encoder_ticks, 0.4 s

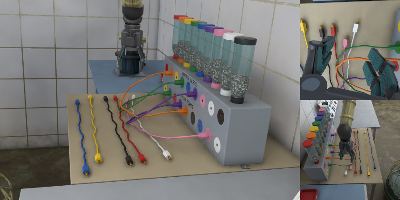R joints 109 10 44 94 -69 -46 3, 742 53 159, 2 5 -100, 91 -41 0, 70. Torso joints 806. Base. Camera 327 -1335 503, 32 89 -32, 94 -32 5
3288,2164,2551,3119,1264,1528,2078,70,806,0,0,2048

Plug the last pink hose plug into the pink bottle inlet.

3208,2118,2546,3057,1239,1552,2005,70,805,0,0,2048
